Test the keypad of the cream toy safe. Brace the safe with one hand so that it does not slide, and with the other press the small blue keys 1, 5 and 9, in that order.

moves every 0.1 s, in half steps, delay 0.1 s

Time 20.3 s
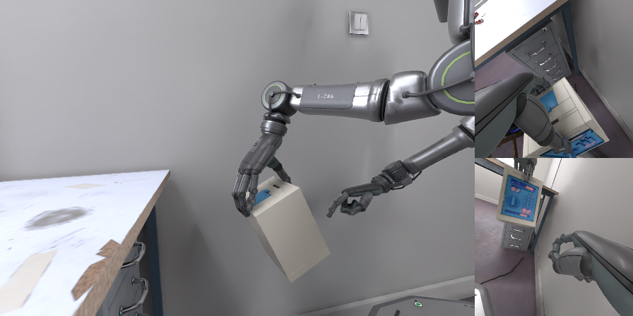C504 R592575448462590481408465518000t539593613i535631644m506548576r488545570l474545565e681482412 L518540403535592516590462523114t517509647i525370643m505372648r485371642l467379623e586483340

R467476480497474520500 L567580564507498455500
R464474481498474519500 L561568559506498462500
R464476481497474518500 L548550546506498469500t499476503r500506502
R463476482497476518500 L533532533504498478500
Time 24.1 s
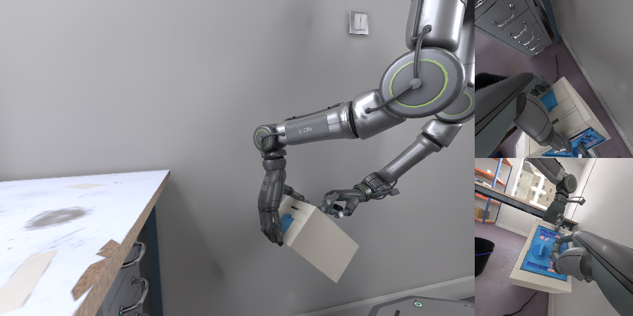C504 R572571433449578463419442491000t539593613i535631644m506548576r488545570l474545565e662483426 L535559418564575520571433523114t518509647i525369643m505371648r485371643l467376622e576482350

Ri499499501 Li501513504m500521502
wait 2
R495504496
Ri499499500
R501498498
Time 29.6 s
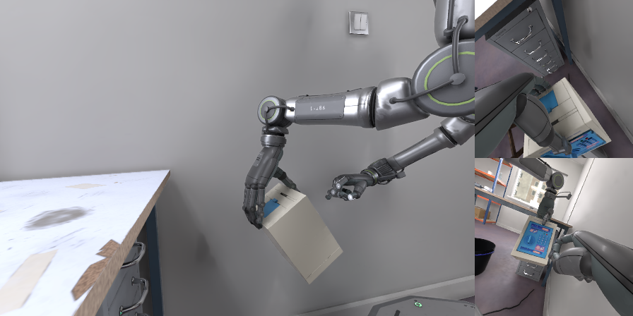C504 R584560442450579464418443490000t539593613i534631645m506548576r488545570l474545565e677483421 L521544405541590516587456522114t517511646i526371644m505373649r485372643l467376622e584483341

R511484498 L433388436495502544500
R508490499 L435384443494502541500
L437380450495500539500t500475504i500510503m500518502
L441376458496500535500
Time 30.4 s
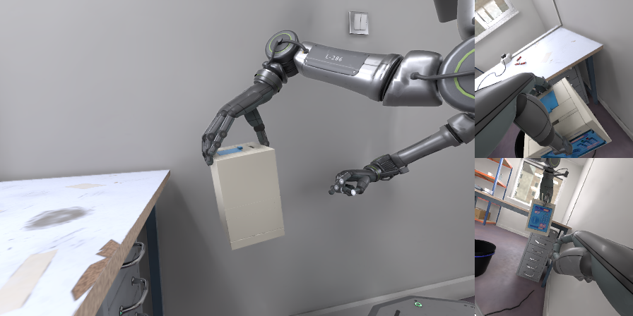C504 R587557442450578464418443490000t539593613i534631645m506548576r488545570l474545565e680483419 L498507388498599511598499522114t518512646i526372644m505374650r485373644l467376622e584483334

L440368507494500515500
L432374516492500511500t501474504i500510503r500505501
L423380525491500508500
L410392530490500503500
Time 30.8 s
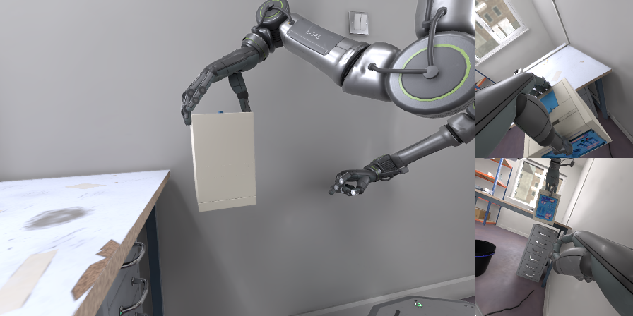C504 R586557442450578464418443490000t539593613i534631645m506548576r488545570l474545565e680483419 L487486389489599507597510522114t518512646i525372644m505374650r485373644l467376622e567483338

L397402530490500500500
L385420526491502498500
L376434521491502498500
L369456514491502496500
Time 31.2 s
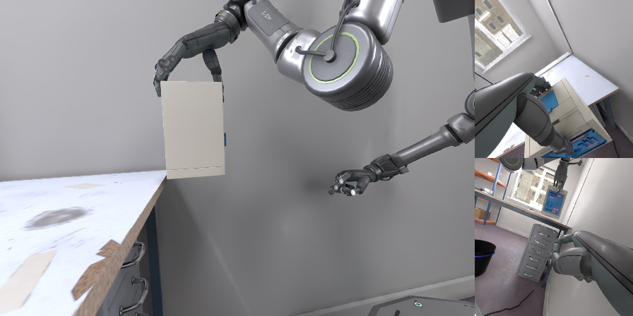C504 R586557442450578464418443490000t539593613i534631645m506548576r488545570l474545565e680483419 L471470394488599502597512521114t520512647i525371644m505374650r485373644l467376622e538475343

L366476509492500494500t498475504
L379502501495500494500
L397522497
L428532496498500499500
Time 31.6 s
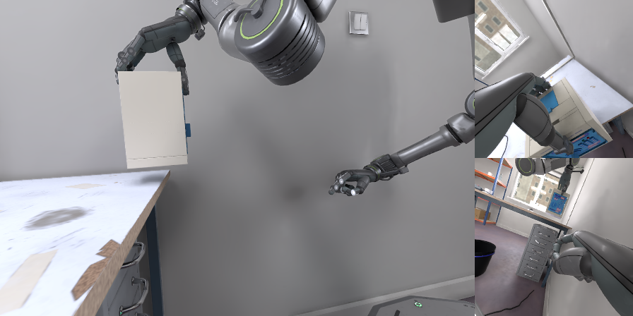C504 R586557442450579464418443490000t539593613i534631645m506548576r488545570l474545565e680483419 L449466396492600497598509520114t520512647i525371644m505374650r485373644l467376622e515463341

L455532496500500500500t497475504r500504501
R503498500 L480528500
L493522500
L501516498
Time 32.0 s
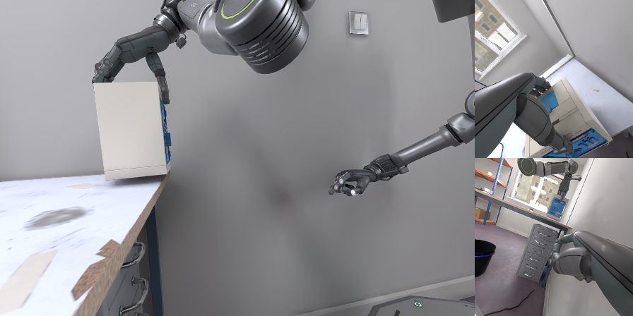C504 R586557442450579464418443490000t539593613i534631645m506548576r488545570l474545565e680483419 L439472395493600496598507520114t519512647i525371644m505374650r485373644l467376622e511460339

L504510498
L504506501
L504500501499500502500
hold
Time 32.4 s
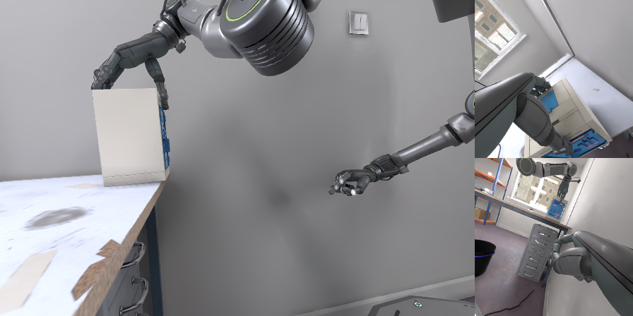C504 R586556442450579464418443490000t539593613i534631645m506548576r488545570l474545565e680483419 L438475395492600496598508520114t519512646i525372644m505374650r485373644l467376622e512461338

Lt497474504
hold
hold
L503498500500500500500t498486503i500506502m500509501r500502501
L503496500t500499500i500501500m500501500r500501500
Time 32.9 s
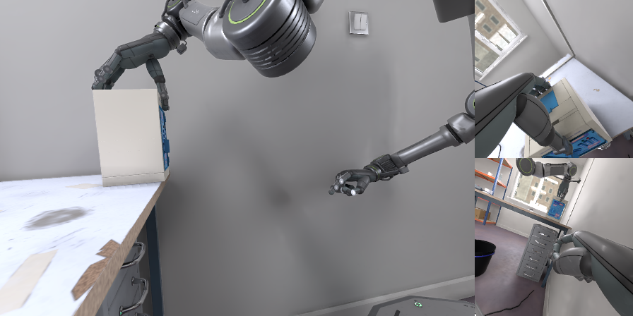C504 R586557442450578464418443490000t539593613i534631645m506548576r488545570l474545565e680483419 L438475395492600496598509520114t518512646i525372644m505374650r485373644l467376622e513462338

Lt500501500i500499500m500499500r500500499
L502494501i500499499r500499499l500499499
L502490501t500500501i500499499m500499499l500498499
L503486500t500499501i500499499m500499499r500498499l500497498
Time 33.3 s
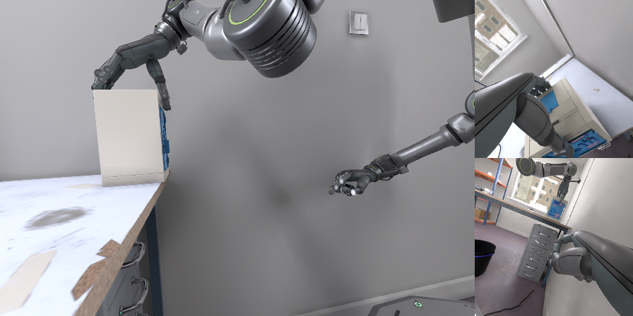C504 R586556442450579464418443490000t539593613i534631645m506548576r488545570l474545565e680483419 L438475395491600496598509520114t518516646i525370643m505372649r485372643l467377622e513462338

L503476500t500502500i500495497m500496497r500495497l500494496
L503462500t500506497i500488492m500493494r501495496l500493495
L503442500t500511492i500487490m500489491r501490493l500493495
L503432500t505514491i500485489m500489490r500491494l499488491
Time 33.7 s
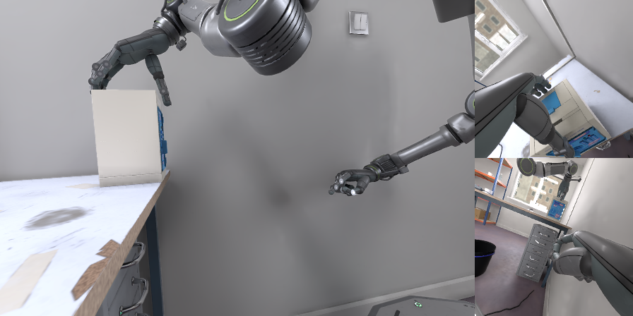C504 R586556442450578464418443490000t539593613i534631645m506548576r488545570l474545565e680483419 L438471395491600496598509520114t519520644i525361638m505366645r485367639l468373620e511461339

L503430500t499511492i500487489m500490491r500492494l498486488
L503432500t498507496i500491493m500495496r500492494
L503444500t496503498l499495495
L503456500i500499500r500497498l499496497
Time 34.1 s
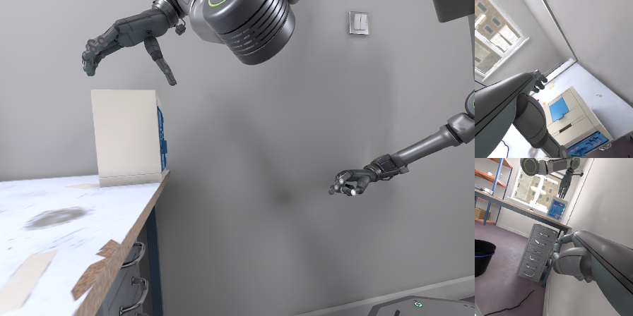C504 R586557442450578464418443490000t539593613i534631645m506548576r488545570l474545565e680483419 L438461395492600496598509520114t518533636i525347626m505355635r485355631l467362611e506456340

L503472500i500501502r500501501
Li500503502
Li500503502
Li500503502
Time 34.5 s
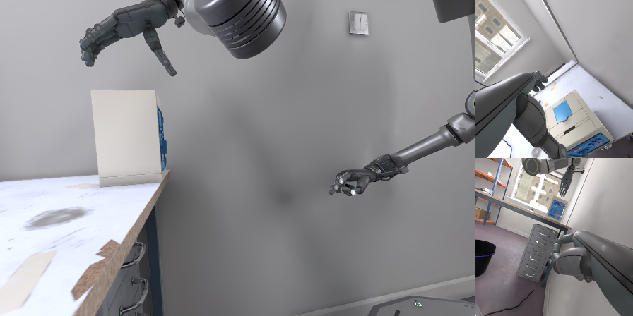C504 R586556442450578464418443490000t539593613i534631645m506548576r488545570l474545565e680483419 L438456395492600496598509520114t517534635i525348628m505355636r485355631l466359608e503453340

Li500503503
Li500503503
Li500503503
hold
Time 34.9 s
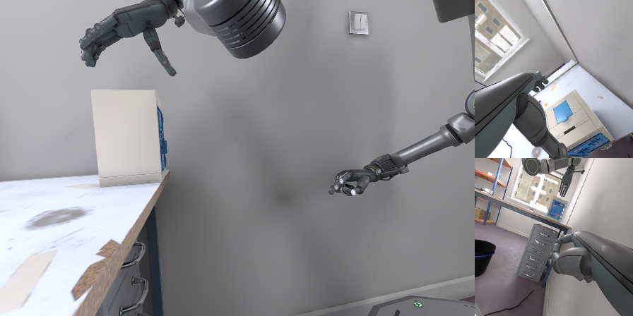C504 R586556442450579464418443490000t539593613i534631645m506548576r488545570l474545565e680483419 L438456395492600496598509520114t518533635i525351631m505355636r485355632l466359608e503453340

Li500503502
Li500503503
Li500503503
hold
hold
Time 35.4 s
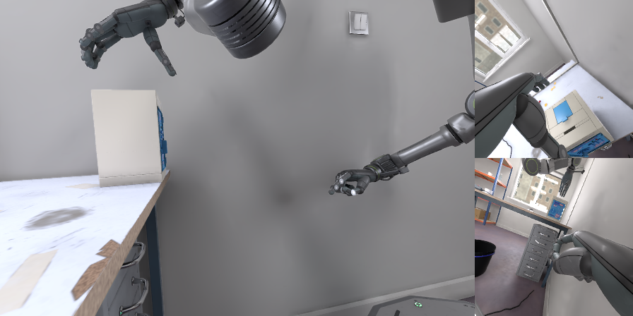C504 R586556442450578464418443490000t539593613i534631645m506548576r488545570l474545565e680483419 L438456395492600496598509520114t518533635i525356635m505355636r485355632l466359608e503453340

hold
hold
hold
hold
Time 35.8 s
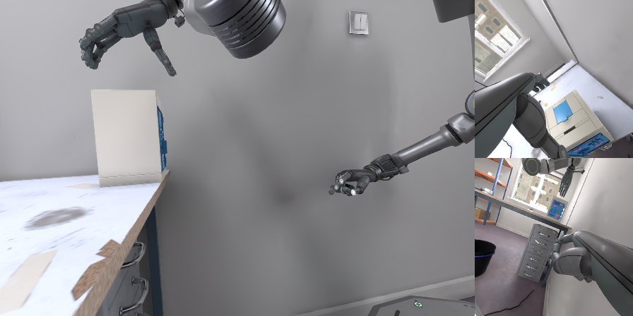C504 R586556442450578464418443490000t539593613i534631645m506548576r488545570l474545565e680483419 L438456395492600496598509520114t518533635i525356635m505355636r485355632l466359608e503453340

hold
hold
hold
hold
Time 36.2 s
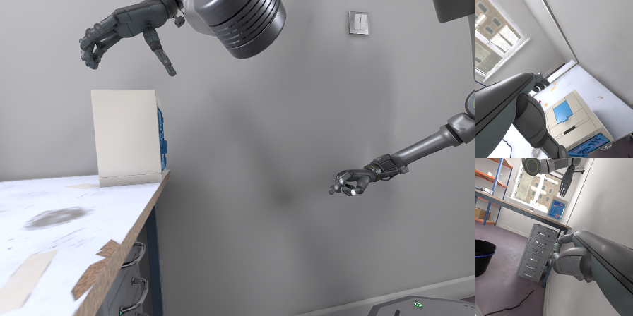C504 R586556442450578464418443490000t539593613i534631645m506548576r488545570l474545565e680483419 L438456395492600496598509520114t518533635i525356635m505355636r485355632l466359608e503453340

done
